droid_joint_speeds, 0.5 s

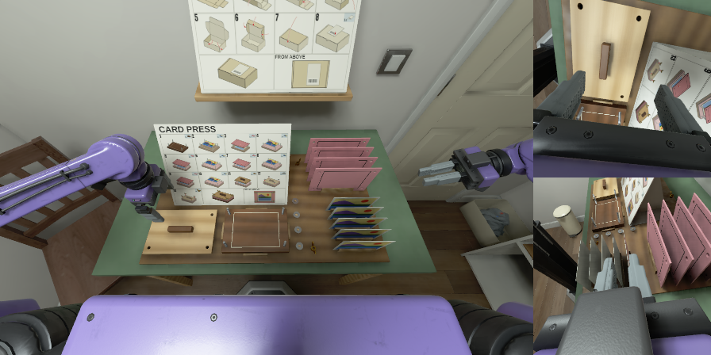R joints 107 90 61 81 13 -113 -68, 416 -429 248, 0 91 -42, 100 0 0, 20. L joints 97 83 77 132 -62 -102 -9, 375 299 176, 0 0 -100, 100 0 0, 94. Torso joints 821. Base. Head 0 57. Camera 120 0 703, 54 0 -84, 0 -100 0

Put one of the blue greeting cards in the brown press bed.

[-0.22, -0.53, -0.15, -0.50, -0.04, -0.11, -0.06, 0.74, 0.00, 0.00, 0.00, 0.00, 0.00, 0.00, 0.00, 0.00, 0.000, 0.000, 0.000, 0.000, 0.00, 0.00]
